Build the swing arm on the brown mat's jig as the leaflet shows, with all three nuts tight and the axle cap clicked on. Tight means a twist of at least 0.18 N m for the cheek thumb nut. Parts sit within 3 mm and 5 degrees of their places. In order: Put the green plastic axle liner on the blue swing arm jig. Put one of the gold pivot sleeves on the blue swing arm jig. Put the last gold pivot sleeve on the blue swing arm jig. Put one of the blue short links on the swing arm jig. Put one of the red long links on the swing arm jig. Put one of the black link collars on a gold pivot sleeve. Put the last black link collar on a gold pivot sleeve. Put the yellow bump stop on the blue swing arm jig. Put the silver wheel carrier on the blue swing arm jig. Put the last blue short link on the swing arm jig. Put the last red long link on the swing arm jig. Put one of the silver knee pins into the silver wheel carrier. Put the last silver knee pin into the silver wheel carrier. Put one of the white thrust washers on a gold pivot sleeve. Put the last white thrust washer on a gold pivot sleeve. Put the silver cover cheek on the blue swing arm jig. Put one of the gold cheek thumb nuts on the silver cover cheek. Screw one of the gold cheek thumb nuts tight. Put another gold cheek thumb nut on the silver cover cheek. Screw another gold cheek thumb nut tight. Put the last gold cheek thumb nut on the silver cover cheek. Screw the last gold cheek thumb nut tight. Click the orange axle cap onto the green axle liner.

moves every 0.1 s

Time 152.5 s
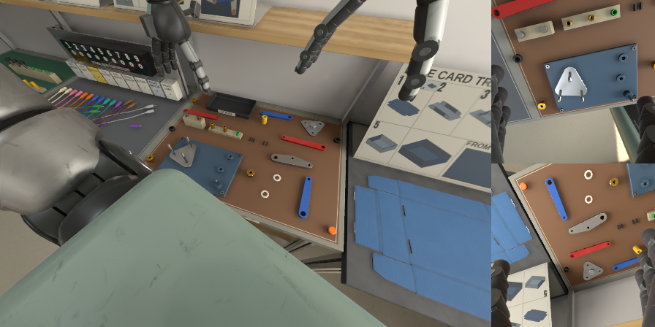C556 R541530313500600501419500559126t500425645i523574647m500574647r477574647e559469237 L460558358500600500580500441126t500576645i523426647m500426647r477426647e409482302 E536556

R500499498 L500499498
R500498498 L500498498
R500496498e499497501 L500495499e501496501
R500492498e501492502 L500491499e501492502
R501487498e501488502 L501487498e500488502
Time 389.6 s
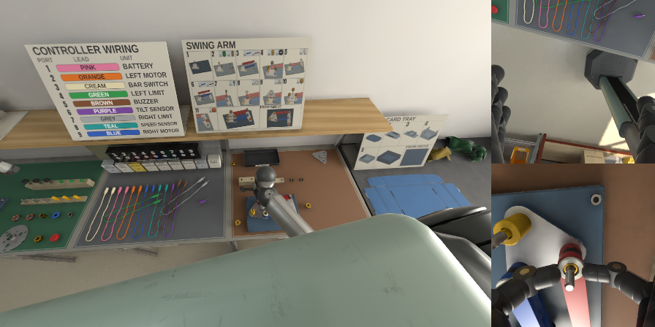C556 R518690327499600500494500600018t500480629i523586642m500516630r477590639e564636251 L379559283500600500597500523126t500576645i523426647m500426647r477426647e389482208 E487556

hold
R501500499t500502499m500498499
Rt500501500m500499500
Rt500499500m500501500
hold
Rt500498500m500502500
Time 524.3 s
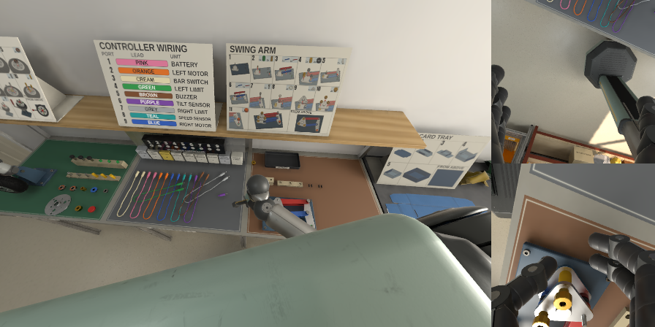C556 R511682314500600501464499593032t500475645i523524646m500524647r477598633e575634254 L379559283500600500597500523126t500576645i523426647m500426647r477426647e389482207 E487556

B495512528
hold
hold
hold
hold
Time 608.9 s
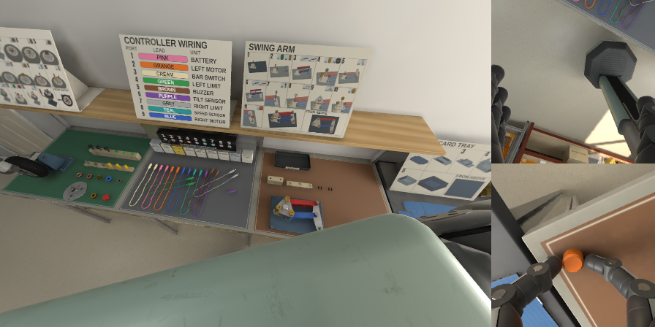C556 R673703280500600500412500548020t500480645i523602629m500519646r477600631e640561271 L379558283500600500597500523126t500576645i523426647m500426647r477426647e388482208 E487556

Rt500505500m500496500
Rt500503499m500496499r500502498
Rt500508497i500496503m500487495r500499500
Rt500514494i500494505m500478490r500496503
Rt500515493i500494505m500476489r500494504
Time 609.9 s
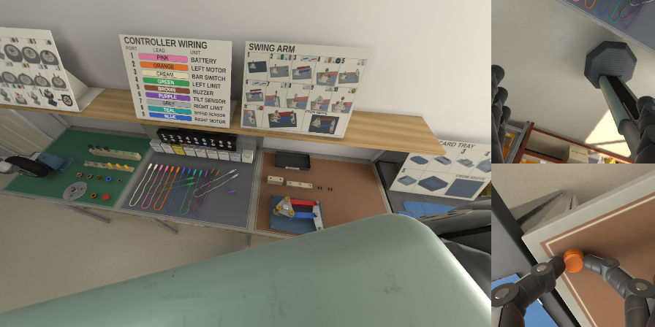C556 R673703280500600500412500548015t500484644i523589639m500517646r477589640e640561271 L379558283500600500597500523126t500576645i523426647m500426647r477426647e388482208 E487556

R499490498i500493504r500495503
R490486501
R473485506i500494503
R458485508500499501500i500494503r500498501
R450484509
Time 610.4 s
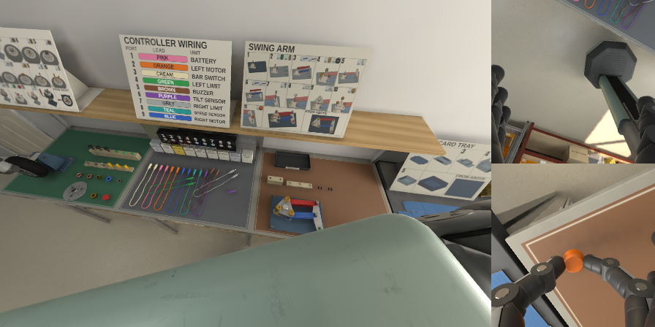C556 R662697282500600500412500547015t500484644i523580644m500517646r477584642e641552271 L379558283500600500597500523126t500576645i523426647m500426647r477426647e387482208 E487556

R446483511499498501500
R445482511499498501500r500498501
R445482511
R446483510499499501500
R446484510499496502500
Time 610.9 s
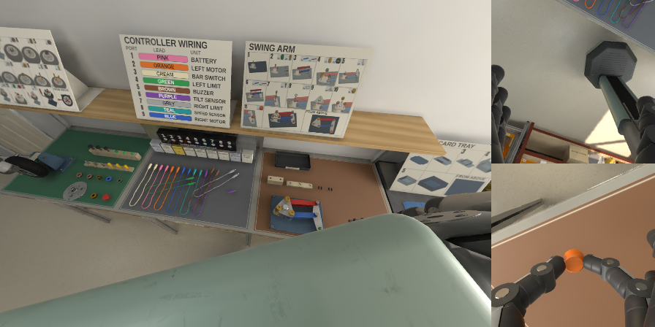C556 R633688288499600499411499545015t500484644i523578645m500517646r477582643e642543270 L379558283500600500597500523126t500576645i523426647m500426647r477426647e388482208 E487556

R445486509500493502500
R445489507500487501500
R443492505501480501500
R443496504501476501500
R445501505501477501500
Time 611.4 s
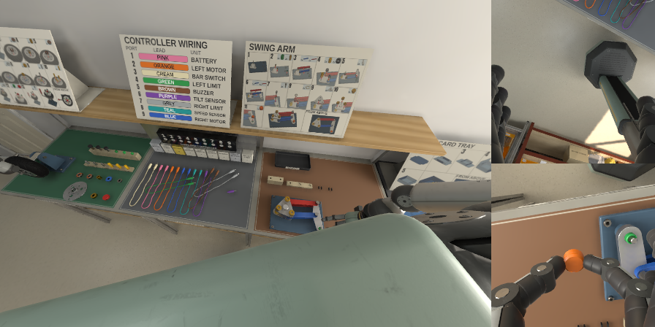C556 R603683292497600499402497517015t500484644i523578645m500517646r477582644e641547272 L379558283500600500597500523126t500576645i523426647m500426647r477426647e388482208 E487556

R453507506501482501500
R464513507501488500500
R477512506501494500500
R490505503
R498501499500500500500
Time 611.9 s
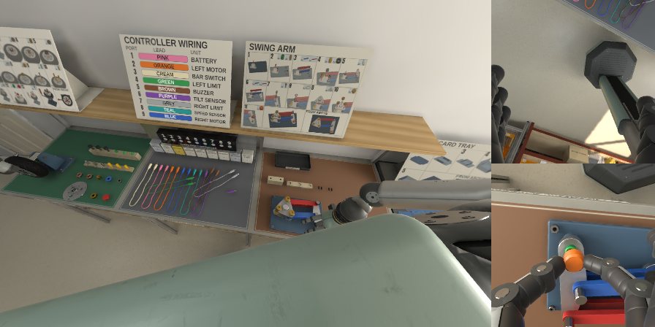C556 R586687295497600500400497498015t500484644i523578645m500517646r477582644e639562276 L379558283500600500597500523126t500576645i523426647m500426647r477426647e388482207 E487556

hold
hold
hold
hold
R501499500
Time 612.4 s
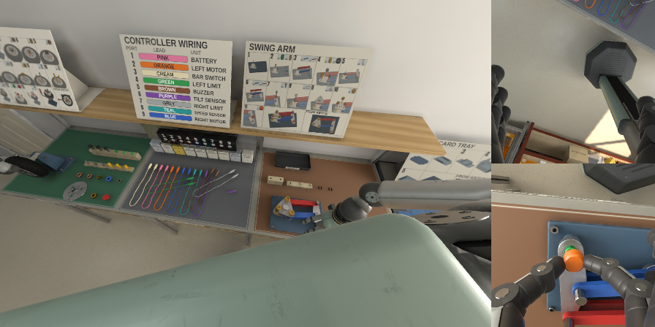C556 R586688295497600500400497498015t500484644i523578645m500517646r477582644e639562277 L379558283500600500597500523126t500576645i523426647m500426647r477426647e388482208 E487556

hold
R501500499
hold
hold
R500501500
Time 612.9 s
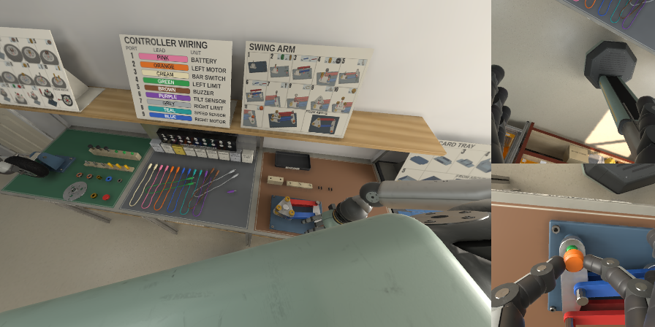C556 R586688295497600500400497498015t500484644i523578645m500517646r477582644e639562277 L379558283500600500597500523126t500576645i523426647m500426647r477426647e388482208 E487556

R500504500501500501500
R500505500
R501506499
R501505500
R500504499
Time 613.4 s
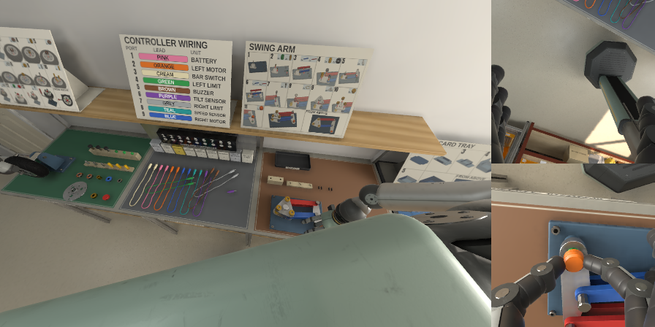C556 R587691296496600501400496498015t500484644i523578645m500517646r477582644e639563277 L379558283500600500597500523126t500576645i523426647m500426647r477426647e388482208 E487556

R499502499
hold
hold
Rt500521490i500501500m500467482r500499500
Rt500524487m500463478
R500501499t500525487m500462478r500498500
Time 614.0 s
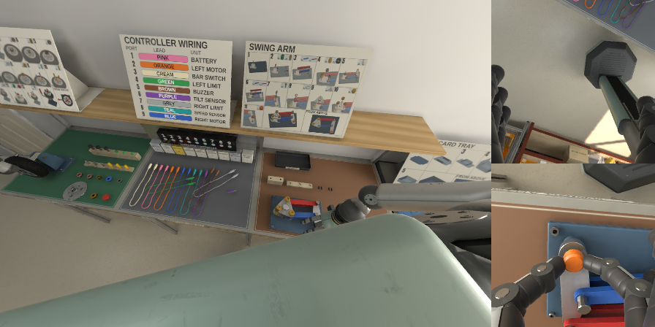C556 R586691296496600501400496498014t500484644i523579645m500516646r477581644e639564277 L379558283500600500597500523126t500576645i523426647m500426647r477426647e388482208 E487556

R500502499i500499500r500497501
R500503499
R500504499
R500505499
R500505499
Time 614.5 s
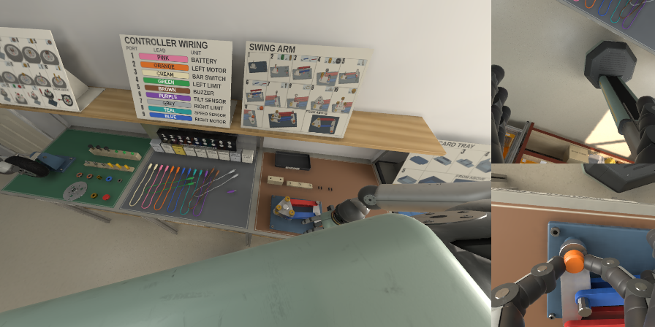C556 R587692296496600501400496498014t500485644i523578645m500516646r477578645e639565277 L379558283500600500597500523126t500576645i523426647m500426647r477426647e388482208 E487556

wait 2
R499501499
R499498499
R499497499
R499497499
R499497499
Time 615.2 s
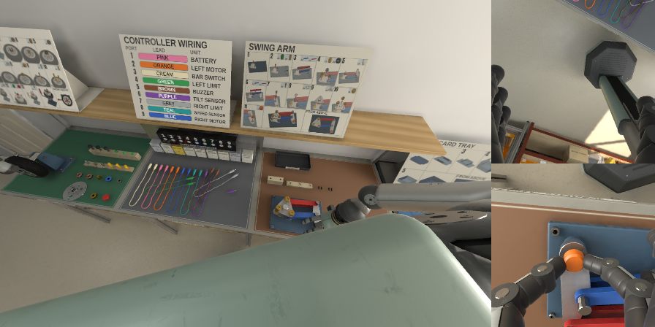C556 R586691296496600501400496498014t500484644i523578645m500516646r477578645e638564277 L379558283500600500597500523126t500576645i523426647m500426647r477426647e388482208 E487556

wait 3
R499498499t500513495m500479491
R499499499t500501500m500499500
Rt500499500m500501500
hold
R500499499t500500499m500500499
Rt500500499m500501499
Rt500497499m500504500
Rt500496499m500504500
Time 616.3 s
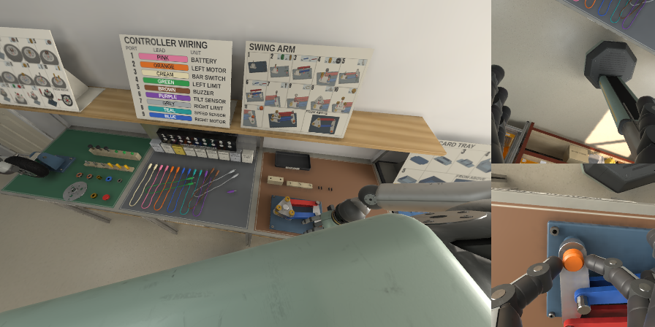C556 R586691296496600501400496498022t500480644i523578645m500520646r477578645e639564277 L379558283500600500597500523126t500576645i523426647m500426647r477426647e388482208 E487556

Rt500499499m500501500
R500495499t500496500i500510495m500503500r500510495
R500487499t500493501i500514492m500506500r500516491
R502483499t500489501i500514492m500510500r500516490
R505486498t500487501i500513492m500511501r500513491
